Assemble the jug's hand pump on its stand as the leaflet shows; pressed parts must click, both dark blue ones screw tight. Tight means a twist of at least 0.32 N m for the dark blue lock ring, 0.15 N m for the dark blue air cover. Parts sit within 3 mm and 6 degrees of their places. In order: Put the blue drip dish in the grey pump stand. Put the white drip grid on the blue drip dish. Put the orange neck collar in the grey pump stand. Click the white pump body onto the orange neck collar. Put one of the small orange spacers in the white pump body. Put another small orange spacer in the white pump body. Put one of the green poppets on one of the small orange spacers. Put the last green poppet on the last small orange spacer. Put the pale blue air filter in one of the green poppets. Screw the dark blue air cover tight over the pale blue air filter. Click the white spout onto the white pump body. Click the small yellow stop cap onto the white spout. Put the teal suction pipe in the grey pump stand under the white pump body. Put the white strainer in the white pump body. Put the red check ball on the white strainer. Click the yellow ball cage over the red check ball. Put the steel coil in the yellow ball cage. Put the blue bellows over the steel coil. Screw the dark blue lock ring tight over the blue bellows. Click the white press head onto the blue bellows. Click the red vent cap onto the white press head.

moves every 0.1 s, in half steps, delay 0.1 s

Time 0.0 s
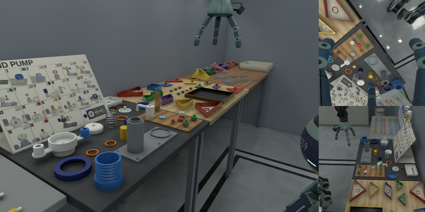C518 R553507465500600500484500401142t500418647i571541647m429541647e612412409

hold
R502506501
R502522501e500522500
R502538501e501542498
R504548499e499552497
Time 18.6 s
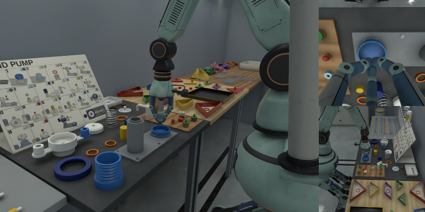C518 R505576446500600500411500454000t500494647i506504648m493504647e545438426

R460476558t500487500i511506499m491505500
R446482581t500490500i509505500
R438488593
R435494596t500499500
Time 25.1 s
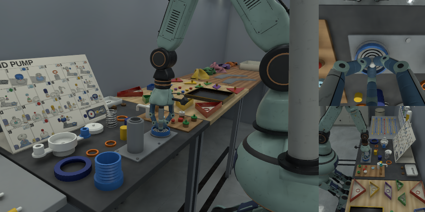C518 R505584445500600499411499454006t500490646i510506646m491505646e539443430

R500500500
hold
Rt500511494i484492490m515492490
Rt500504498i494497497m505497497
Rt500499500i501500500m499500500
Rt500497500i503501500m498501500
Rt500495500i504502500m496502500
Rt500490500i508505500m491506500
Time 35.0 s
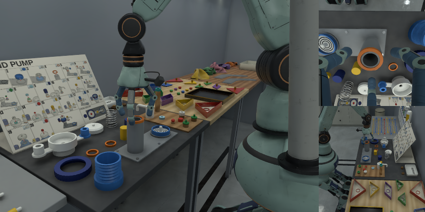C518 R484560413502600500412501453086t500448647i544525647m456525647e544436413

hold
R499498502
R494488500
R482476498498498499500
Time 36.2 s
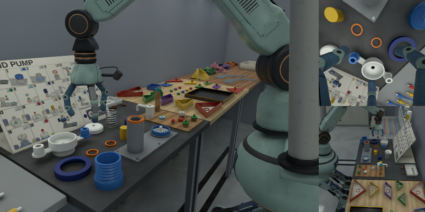C518 R447560411501600500455500411094t500445646i547528647m452527647e523450412

R408540497499450504500
R427548497499458504500
R456546500501476503500
R481536500501492503500
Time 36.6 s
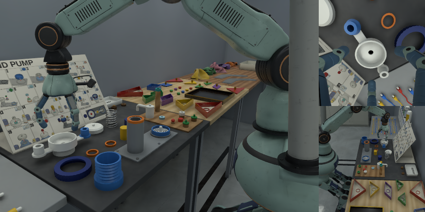C518 R429569411501600500488500401094t500445646i547528647m452527646e508468411

R496520499
hold
R500500500
R500500500500500500500
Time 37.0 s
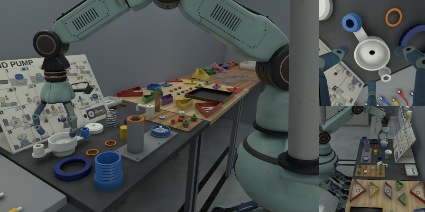C518 R428573411500600500490500401094t500445646i547528647m452527646e506472411

R500502500
R500518500
R500536500
R501542498
R499538497
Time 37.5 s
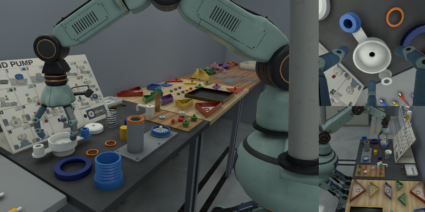C518 R428577411500600500490500401094t500445646i547528647m452527646e505473411

R500522500
hold
hold
R500500500
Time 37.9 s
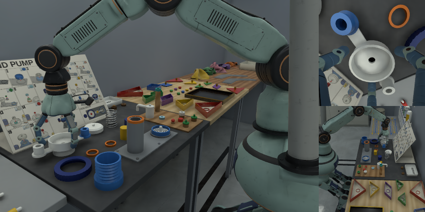C518 R428582410500600500490500401094t500445646i547528647m452527646e503476411

Rt500506500i496497500m504497500
R500502500
R500502500t500505500m505497500
Rt500505500i496498500m505498500
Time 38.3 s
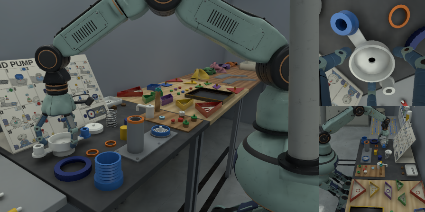C518 R428582410500600500490500401085t500450646i544525647m456525646e503476411

Rt500505500i496498500m505498500
Rt500501500i496498500m504498500
Rt500508499i489493498m511493498
Rt500528493i466480488m534480488
R500498500t500544483i449471471m551471471
R500484500t500548479i445469465m554469465
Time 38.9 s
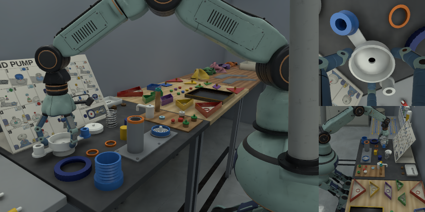C518 R428582410500600500490500401077t500454646i541523646m460523646e503476411

R504464499t500546479i446469465
R519438500
R539418502500498500500
R568414503
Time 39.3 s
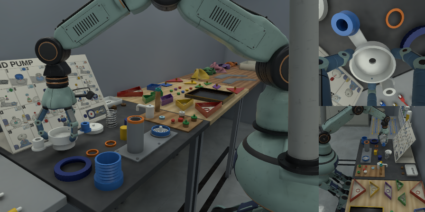C518 R429575410500600500490500401075t500456646i540524646m460523646e506471411

R592424503500498500500
R608434504501496498500
R614448506499496497500
R618454505499496497500
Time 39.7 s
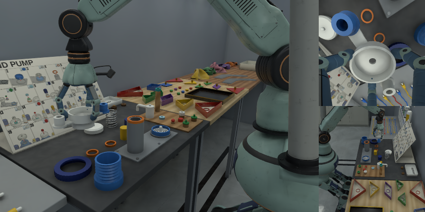C518 R448558411499600501492501400075t500456646i540524646m460524646e523450412

R616458505501496498500
R616462505
R606472505499498497500
R574496505
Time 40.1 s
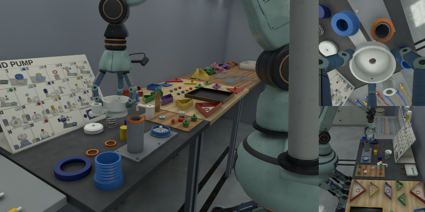C518 R473548412499600501495500400075t500456646i540524646m460524646e545435413

R537518502
R513516500
hold
hold
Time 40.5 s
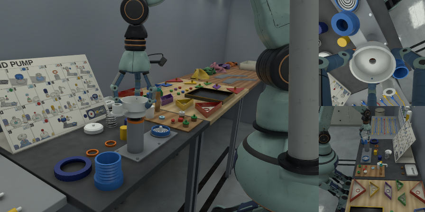C518 R484550413500600500495500400075t500456646i540524646m460524646e552432413

R500500500
R500502500
R499510502500498500500
R501518504
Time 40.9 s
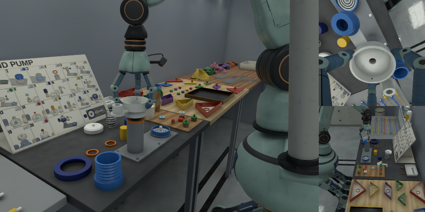C518 R484550413500600500496500400075t500456646i540524646m460524646e552433413

R499518502500498500500
R500516500
R500520500
R500522500
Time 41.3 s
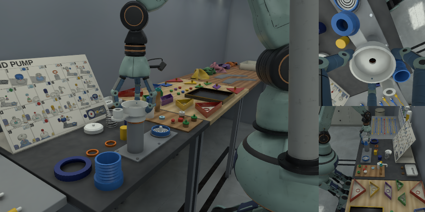C518 R484554413500600500497500400075t500456646i540524646m460524646e550433413

R500522500
R502518501
R500510500
hold
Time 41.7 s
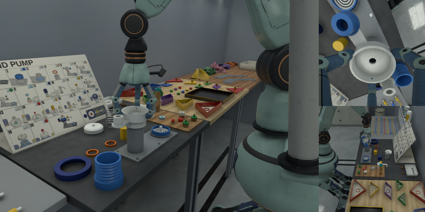C518 R484558413500600500497500400075t500456645i540524646m460524646e547435414

hold
R500510500
R500516500
R500522500
R500528500
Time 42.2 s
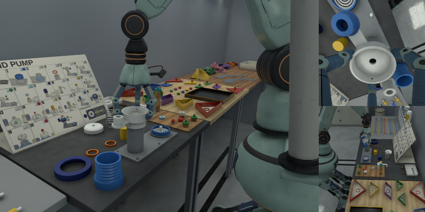C518 R484559414500600500497500400075t500457645i540524646m460524646e546435414

R500528500
R500526500
R500516500
R500506500
R500506500
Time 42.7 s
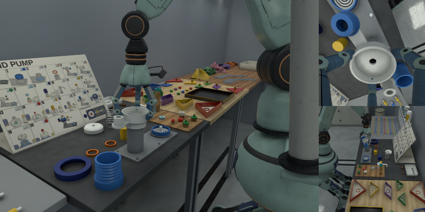C518 R484559414500600500497500400075t500457645i540524646m460524646e546435414

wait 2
Rt500538488i451471477m549471476
Rt500523496i464478490m536478490
Rt500497505i495496505m505496505
Rt500470503i520511503m479511503
Rt500464500i529516499m471516499
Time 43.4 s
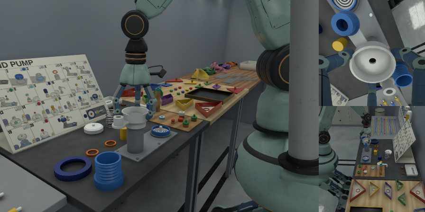C518 R484558413500600500497500400077t500455647i541524648m459524648e547435414

hold
Ri515509496m485509496
hold
Rt500498499
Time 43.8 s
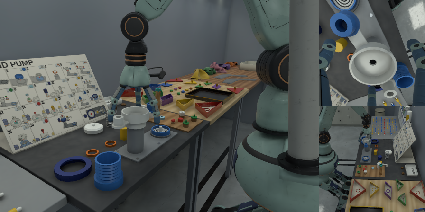C518 R484560414500600500497500400142t500420647i569540648m432539647e546435414

R498500499
R498490499t500512500i490494500m510494500
R500472500t500513500
R490458499t500511499i491495499m509495499
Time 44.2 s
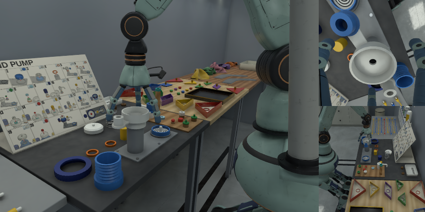C518 R484559414500600500497500400142t500421647i568540647m432539647e546435414

R468452494t500506499i492495499m509495499
R439466488500496500500t500505500i491495500m510494500
R406486484500492500500t500505500i490494500m511494500
R392514482500490500500t500506500i490494500m511494500
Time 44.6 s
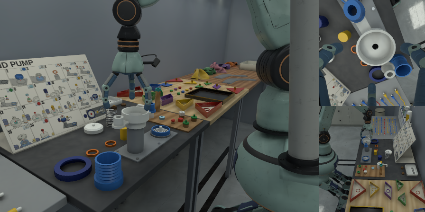C518 R477550412500600500498500400113t500434647i555532647m445532646e547435413

R395542480500490500500t500507500i490494500m510494500
R415572485500490500500t500508500i490494500m510494500
R442598490499490502500t500508500i490494497m510494495
R468610494499490502500t500508500i490494493m510494492
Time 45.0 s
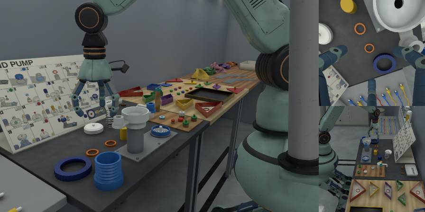C518 R454561408501600500507500400085t500444647i542524647m459524646e523451411

R488608498501492503500t500508500i490494489m512493487
R497594501501494503500t500510498i490494489m509495491
R502566501t500512493i496498494m504498494
R502538501t500512490i496498497m502499498
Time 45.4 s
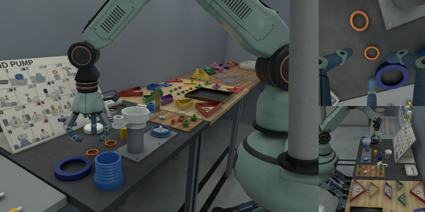C518 R451581407501600500512500401059t500454646i530517636m472516634e515459411

R502516501499500502500t500512489
Rt500514494i491495494m510494495
Rt500498502i499500499m500499500
Rt500498499m498501501
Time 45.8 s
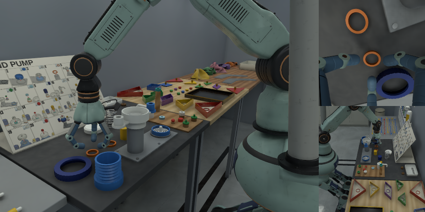C518 R451586407500600500512500401041t500470634i525514632m476514632e513462411

R500506500t500498497
R498518499t500508496i491494495m509495495
R498528499t500499500i501500500m499501500
R501530498t500504498i497498499m503498499
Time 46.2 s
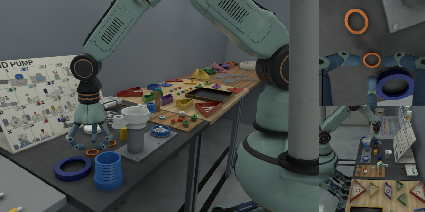C518 R451588407500600500512500401040t500471633i523514631m476513631e512463411

R503522499t500498500i505503503m495503503
R500510500
hold
Rt500499500
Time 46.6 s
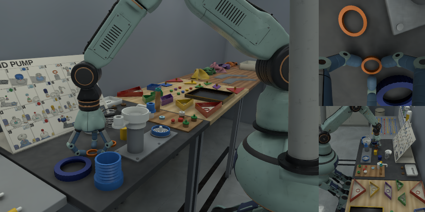C518 R451592407500600500512500401040t500471633i524514632m476514632e510465411

hold
Rt500507500i496498500m505498500
Rt500506500
Rt500505500i496498500m505497500
Rt500503500i496498500m504497500
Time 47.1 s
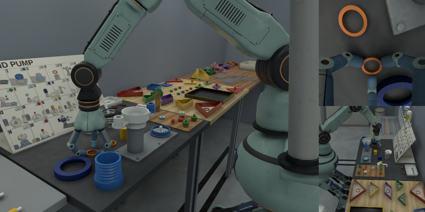C518 R451592407500600500512500401034t500476633i522513632m479513633e510465411

Ri496498500m504497500
Rt500499499i499499499m501499499
Rt500501498i496498498m504498497
Rt500502498i496497497m505498497
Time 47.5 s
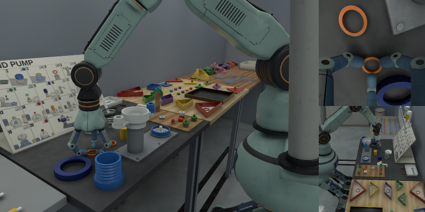C518 R451592407500600500512500401031t500476633i521512633m480511633e510465411

Rt500501499i498499499m503499499
Ri498498499
R500496500
R500490500
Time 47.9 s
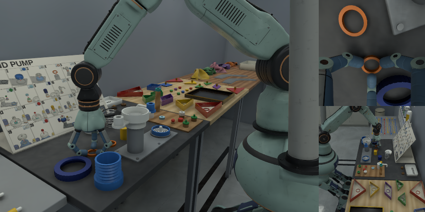C518 R451592407500600500512500401031t500476632i520512632m481511632e510465411

R500480500m502499499
R500470500
R500448500500496500500
R500422500500490500500
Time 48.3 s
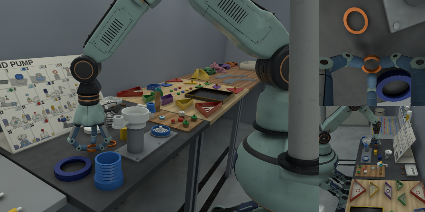C518 R451587407500600500513500401031t500475632i520512632m481511632e512463411

R505400497500486500500
R512386496501482498500
R530388487501480498500
R550398474500480500500t500502499i498497498
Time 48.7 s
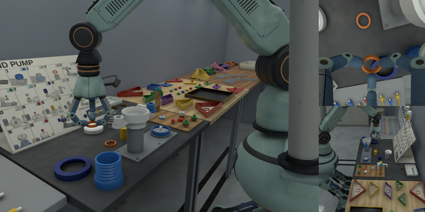C518 R453564406500600500524500403031t500475632i520512632m481511632e522451411

R573422465500482500500t500504499i496496498m504497498
R589454460499484497500
R578488467499488497500
R547516480t500504498
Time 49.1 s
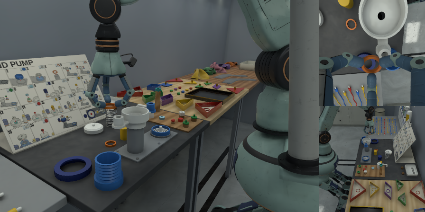C518 R470549399499600500537500407030t500476633i521511633m481511633e539438409

R518524491i496498498
R506516496t500503498i497498498m503498498
hold
R500500500
